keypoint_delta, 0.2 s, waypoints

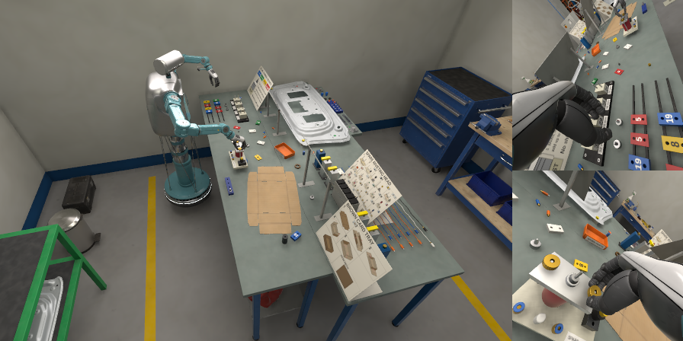R -120 1324 1634, -1 100 0, 99 1 15, 16, tips 12 32 124, 24 60 124, 7 64 125. L -377 1223 2425, 1 100 -1, -80 1 60, 28, tips 15 -25 125, 24 -68 126, 6 -68 125. Base. Camera 1466, 0 69 73, 100 0 0

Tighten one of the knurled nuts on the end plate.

R502500499515500506485500494t513523492i498493498m499488495 L500500500504500497497500502t500500500i500500500m500500500
